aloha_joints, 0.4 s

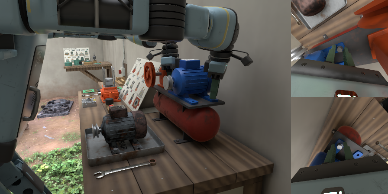R joints 105 9 -92 40 -82 80 76, 652 -102 191, 0 16 -99, -71 -69 -12, 25. L joints 107 19 -97 71 -83 75 -171, 576 73 189, 0 -17 -99, 67 73 -12, 25. Torso joints 466. Base. Camera 185 -695 378, 32 91 -26, 94 -34 -2
[1.874, 0.330, -1.687, 1.245, -1.449, 1.310, -2.981, 0.22, 1.835, 0.149, -1.611, 0.705, -1.438, 1.402, 1.334, 0.23, 0.466, 0.000, 0.000, 0.000]

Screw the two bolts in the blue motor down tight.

[1.874, 0.332, -1.686, 1.245, -1.447, 1.310, -2.964, 0.22, 1.834, 0.150, -1.611, 0.707, -1.440, 1.400, 1.317, 0.23, 0.466, 0.000, 0.000, 0.000]
